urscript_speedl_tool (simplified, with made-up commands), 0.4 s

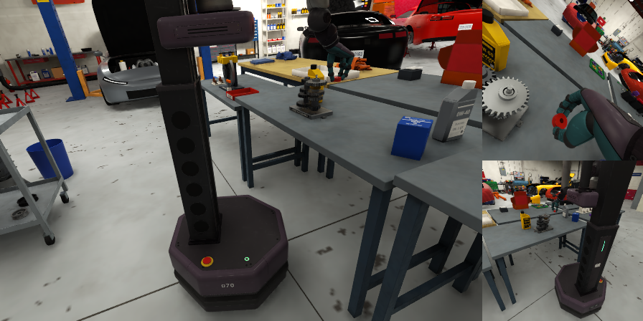R 364 205 1036, 1 100 0, 92 -1 40, 24, tips 15 26 124, 24 65 125, 6 66 125, -10 43 56, -22 42 51. Base. Camera 1059, -3 47 88, 100 7 0

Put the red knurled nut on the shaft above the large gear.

speedl(in_tool([0.178, 0.009, -0.029, 0.00, 0.01, -0.66]), a=5)
rq_move(229)
set_thumb([0.000, 0.000, 0.000])
set_index([0.000, 0.000, 0.000])
set_middle([0.000, 0.000, 0.000])
set_ring([0.000, 0.000, 0.000])
set_little([0.000, 0.000, 0.000])
set_base([0.000, 0.000, 0.000])
